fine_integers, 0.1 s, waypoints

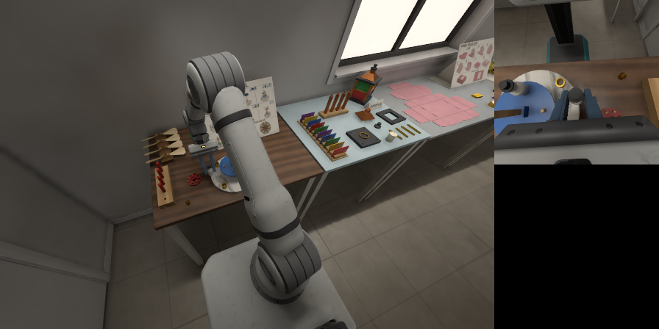R 494 101 109, -57 -1 -82, -2 100 1, 25. Base. Camera -5 123 728, 59 -22 -78, -36 -93 0
49362,10081,10885,261,-25363,2,2535,0,0,0

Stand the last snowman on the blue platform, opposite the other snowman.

54718,1866,12987,435,-25361,132,1923,7,0,1
